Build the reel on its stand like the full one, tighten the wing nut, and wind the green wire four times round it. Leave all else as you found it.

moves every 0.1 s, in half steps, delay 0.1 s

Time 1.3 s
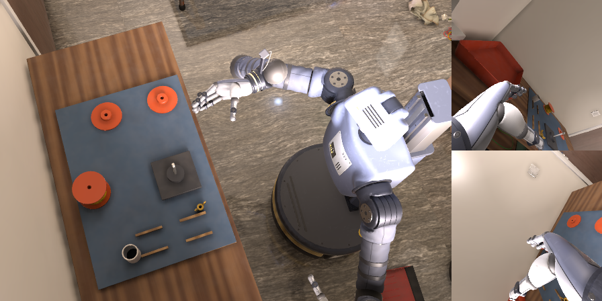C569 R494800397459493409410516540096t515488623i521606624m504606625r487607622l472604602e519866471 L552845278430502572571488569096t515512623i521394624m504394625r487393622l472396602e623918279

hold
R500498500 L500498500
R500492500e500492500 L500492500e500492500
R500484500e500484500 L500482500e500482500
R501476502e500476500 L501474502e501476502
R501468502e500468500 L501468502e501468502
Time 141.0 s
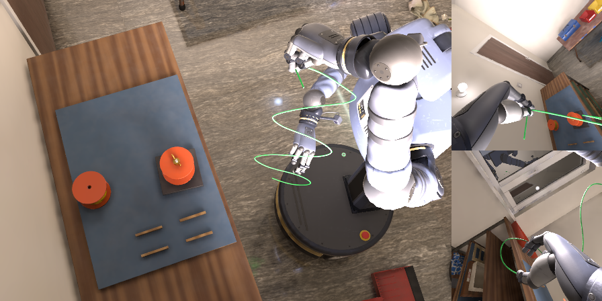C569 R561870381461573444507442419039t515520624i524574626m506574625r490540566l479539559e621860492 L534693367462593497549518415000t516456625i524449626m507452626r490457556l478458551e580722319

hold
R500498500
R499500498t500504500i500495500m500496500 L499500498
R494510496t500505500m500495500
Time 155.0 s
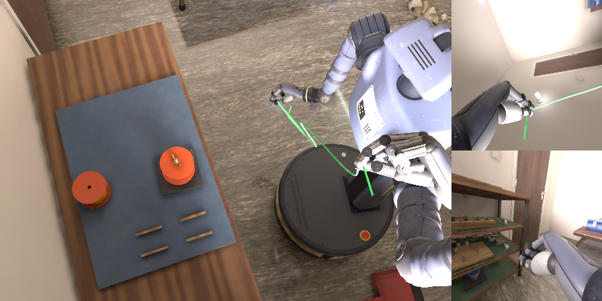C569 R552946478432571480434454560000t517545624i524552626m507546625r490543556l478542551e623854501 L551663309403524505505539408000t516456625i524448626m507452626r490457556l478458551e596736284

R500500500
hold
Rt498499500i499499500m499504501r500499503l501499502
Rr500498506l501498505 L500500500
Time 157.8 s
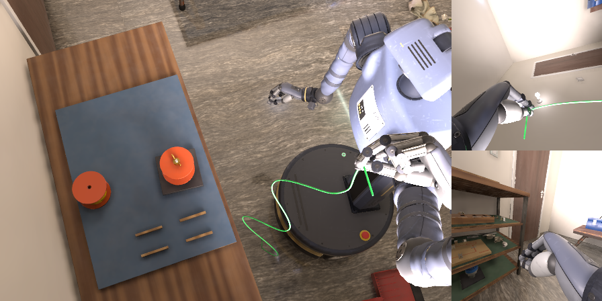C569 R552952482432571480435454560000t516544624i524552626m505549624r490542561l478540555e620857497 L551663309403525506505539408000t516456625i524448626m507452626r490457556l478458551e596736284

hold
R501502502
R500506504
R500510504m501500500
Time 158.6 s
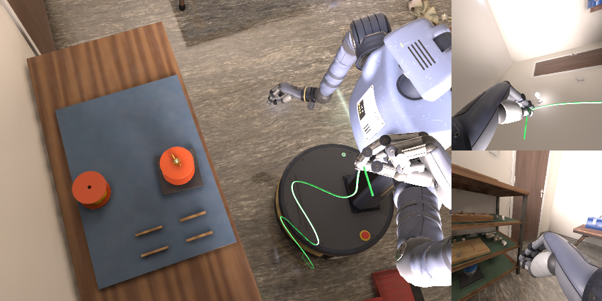C569 R553955484432571480435454560000t517543624i524552626m506549624r490542561l478540555e618860494 L551663309403525506505539408000t516456625i524448626m507452626r490457556l478458551e596736284

hold
hold
hold
Rt499502499
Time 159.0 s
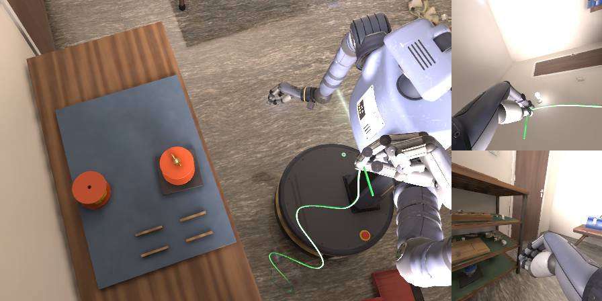C569 R552956485432571480434454560000t517544623i525552626m506549624r490542561l478540555e618860493 L551663309403525506505539408000t516456625i524448626m507452626r490457556l478458551e596736284

Rm500501501
hold
R501502502
R502508504
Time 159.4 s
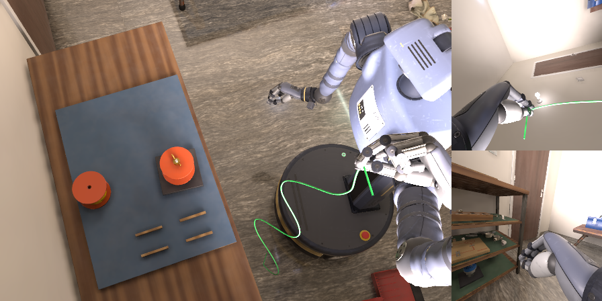C569 R552956485432571480434454560000t517544623i525552626m506549625r490542561l478540555e618860493 L551663309403525506505539408000t516456625i524448626m507452626r490457556l478458551e596736284

R501510506
R499510507
R498510505
Ri499497499
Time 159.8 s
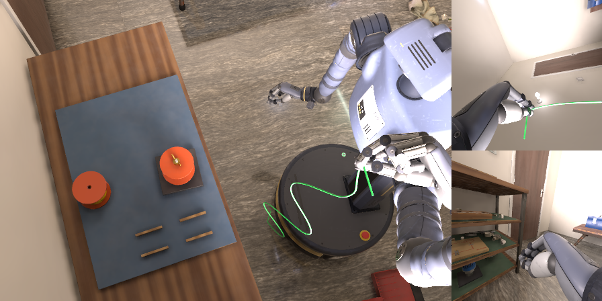C569 R552958486432571480435454560000t517544623i525552626m506549625r490542561l478540555e616862491 L551663309403525506505539408000t516456625i524448626m507452626r490457556l478458551e596736284

hold
hold
hold
hold
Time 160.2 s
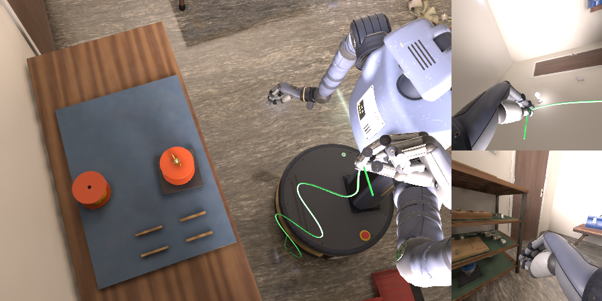C569 R552958486432571480435454560000t517544623i525552626m506549625r490542561l478540555e616862490 L551663309403525506505539408000t516456625i524448626m507452626r490457556l478458551e596736284

hold
hold
hold
hold
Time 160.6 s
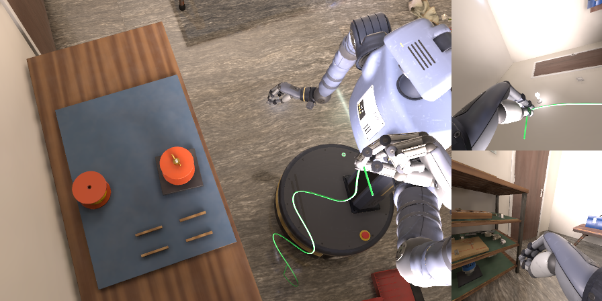C569 R552958486432571480435454560000t517544623i525552626m506549625r490542561l478540555e616862490 L551663309403525506505539408000t516456625i524448626m507452626r490457556l478458551e596736284

hold
hold
hold
hold
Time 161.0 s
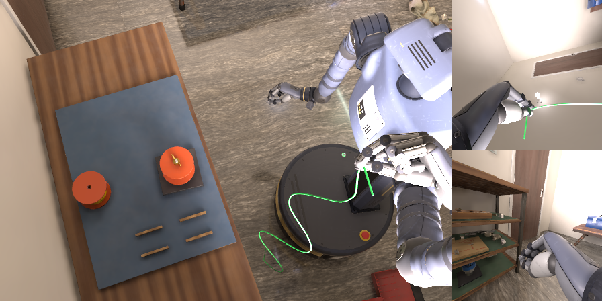C569 R552958486432571480434454560000t517544623i525552626m506549625r490542561l478540555e616862490 L551663309403525506505539408000t516456625i524448626m507452626r490457556l478458551e596736284

hold
hold
hold
hold
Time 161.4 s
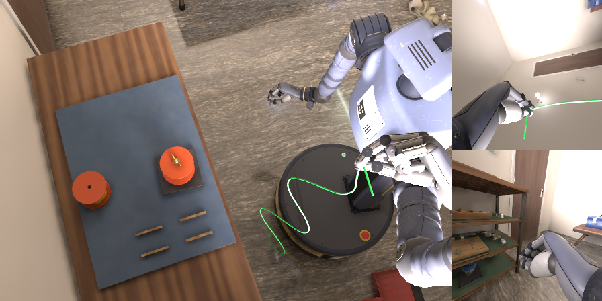C569 R552958486432571480434454560000t517544623i525552626m506549625r490542561l478540555e616862490 L551663309403525506505539408000t516456625i524448626m507452626r490457556l478458551e596736284

hold
hold
hold
hold
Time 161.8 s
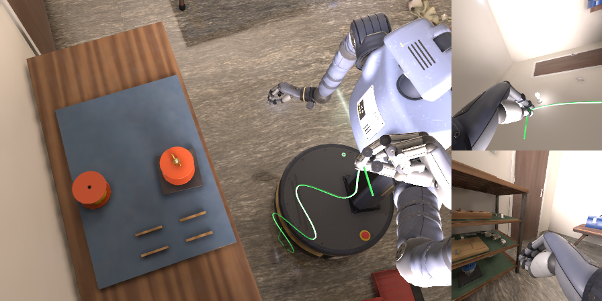C569 R552958486432571480435454560000t517544623i525552626m506549625r490542561l478540555e616862490 L551663309403525506505539408000t516456625i524448626m507452626r490457556l478458551e596736284

hold
hold
hold
hold
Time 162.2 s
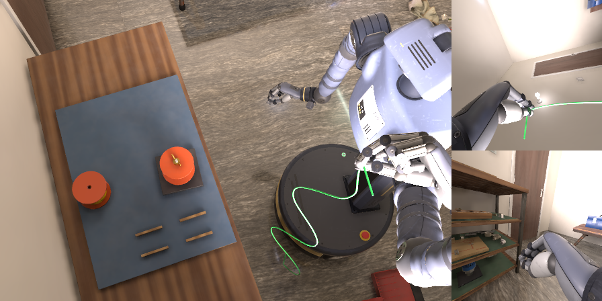C569 R552958486432571480435454560000t517544623i525552626m506549625r490542561l478540555e616862490 L551663309403525506505539408000t516456625i524448626m507452626r490457556l478458551e596736284

hold
hold
hold
hold
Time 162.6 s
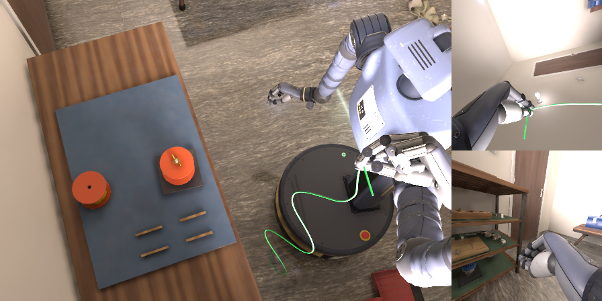C569 R552958486432571480435454560000t517544623i525552626m506549625r490542561l478540555e616862490 L551663309403525506505539408000t516456625i524448626m507452626r490457556l478458551e596736284

hold
hold
hold
hold
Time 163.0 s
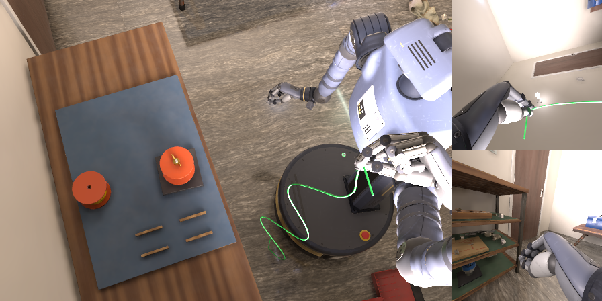C569 R552958486432571480435454560000t517544623i525552626m506549625r490542561l478540555e616862490 L551663309403525506505539408000t516456625i524448626m507452626r490457556l478458551e596736284

hold
hold
hold
hold
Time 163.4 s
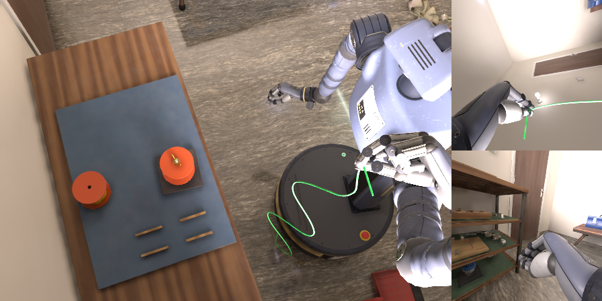C569 R552958486432571480434454560000t517544623i525552626m506549625r490542561l478540555e616862490 L551663309403525506505539408000t516456625i524448626m507452626r490457556l478458551e596736284

hold
hold
hold
hold
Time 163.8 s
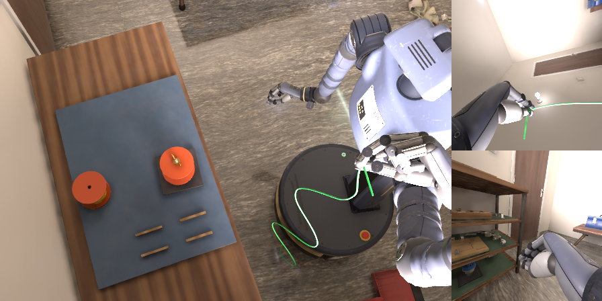C569 R552958486432571480435454560000t517544623i525552626m506549625r490542561l478540555e616862490 L551663309403525506505539408000t516456625i524448626m507452626r490457556l478458551e596736284

hold
hold
hold
hold
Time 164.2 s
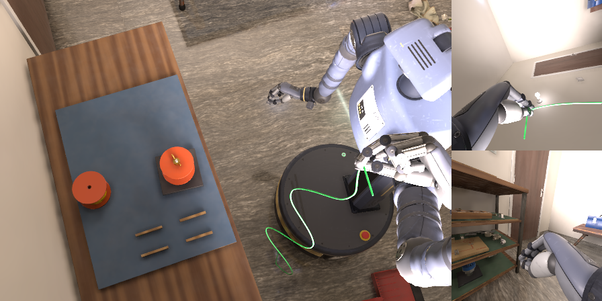C569 R552958486432571480435454560000t517544623i525552626m506549625r490542561l478540555e616862490 L551663309403525506505539408000t516456625i524448626m507452626r490457556l478458551e596736284

hold
hold
hold
hold
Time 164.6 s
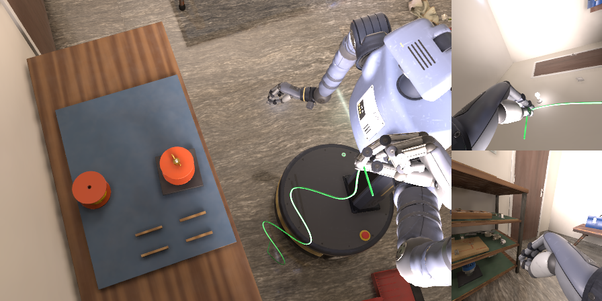C569 R552958486432571480435454560000t517544623i525552626m506549625r490542561l478540555e616862490 L551663309403525506505539408000t516456625i524448626m507452626r490457556l478458551e596736284

hold
hold
hold
hold
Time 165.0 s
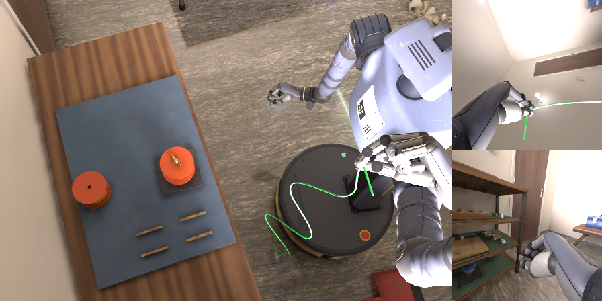C569 R552958486432571480435454560000t517544623i525552626m506549625r490542561l478540555e616862490 L551663309403525506505539408000t516456625i524448626m507452626r490457556l478458551e596736284

hold
hold
hold
hold
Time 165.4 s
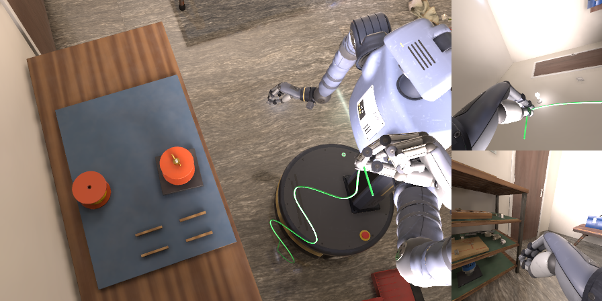C569 R552958486432571480435454560000t517544623i525552626m506549625r490542561l478540555e616862490 L551663309403525506505539408000t516456625i524448626m507452626r490457556l478458551e596736284

hold
hold
hold
hold
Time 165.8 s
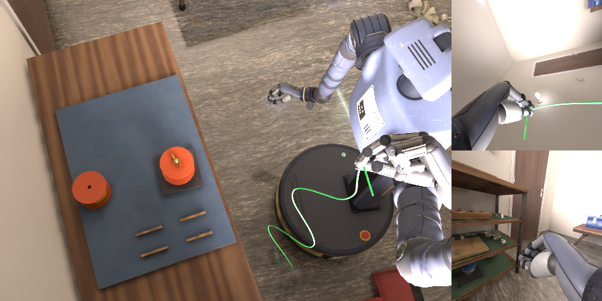C569 R552958486432571480434454560000t517544623i525552626m506549625r490542561l478540555e616862490 L551663309403525506505539408000t516456625i524448626m507452626r490457556l478458551e596736284

hold
hold
hold
hold
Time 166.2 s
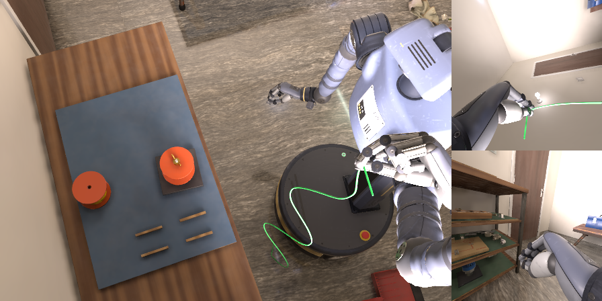C569 R552958486432571480434454560000t517544623i525552626m506549625r490542561l478540555e616862490 L551663309403525506505539408000t516456625i524448626m507452626r490457556l478458551e596736284

hold
hold
hold
hold
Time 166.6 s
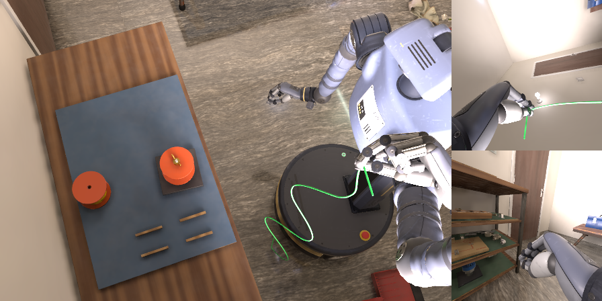C569 R552958486432571480435454560000t517544623i525552626m506549625r490542561l478540555e616862490 L551663309403525506505539408000t516456625i524448626m507452626r490457556l478458551e596736284

hold
hold
hold
hold
